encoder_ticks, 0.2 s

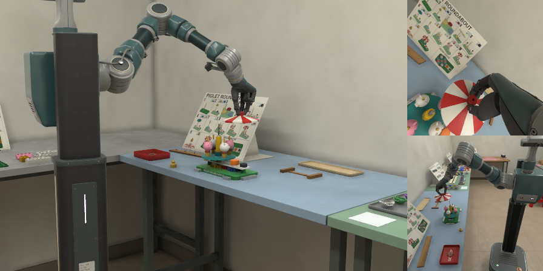R joints 139 36 77 113 102 61 77, 71 -650 231, 0 -1 -100, 44 -90 1, 17, tips 15 30 125, 25 62 126, 7 62 125, -10 43 55, -22 42 51. Torso joints 655. Base. Camera -1556 307 424, 89 -44 -15, -44 -90 0
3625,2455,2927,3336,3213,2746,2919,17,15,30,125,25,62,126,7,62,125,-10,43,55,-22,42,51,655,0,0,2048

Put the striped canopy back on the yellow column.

3622,2441,2931,3333,3202,2750,2927,2,17,48,119,23,52,123,6,55,122,-10,43,56,-22,41,51,655,0,0,2048
